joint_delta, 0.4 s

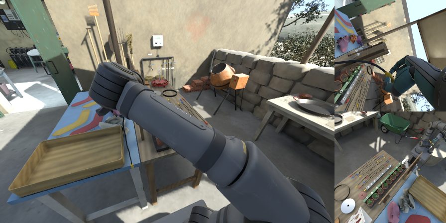R joints -42 -20 -1 91 -61 72 39, 410 85 1334, 46 -41 -79, 87 0 50, 2, tips 15 28 91, 15 48 92, 5 38 53. Torso joints 522. Base. Head -20 34. Camera 23 131 1512, 78 -28 -57, -34 -94 0

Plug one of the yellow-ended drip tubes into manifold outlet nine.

R500499499500500500500498t501508497i501493496m500500500 B491461525
